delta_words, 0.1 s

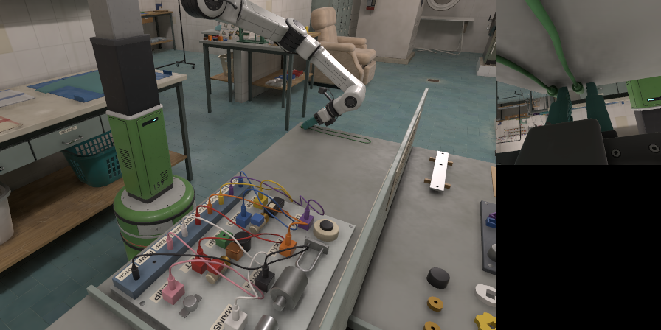R 247 514 1218, -64 64 43, -55 1 -84, 22. Base. Camera 535, 0 50 86, 100 1 0

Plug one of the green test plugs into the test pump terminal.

R left 1 down 4 tipaway 0 B500500500
